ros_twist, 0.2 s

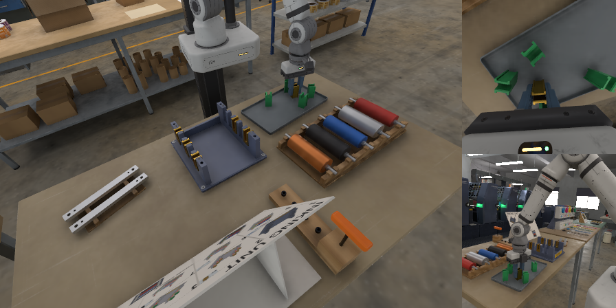R 496 196 31, -1 0 -100, -10 -100 0, 22. Base. Camera 1176 -272 552, -66 17 -73, 35 93 -9

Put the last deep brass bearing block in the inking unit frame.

twist: {linear: {x: -0.004, y: 0.000, z: 0.098}, angular: {x: 0.00, y: 0.00, z: 0.00}}
gripper: {position: 0.000}
cmd_vel: {linear: {x: 0.000, y: 0.000}, angular: {z: 0.00}}
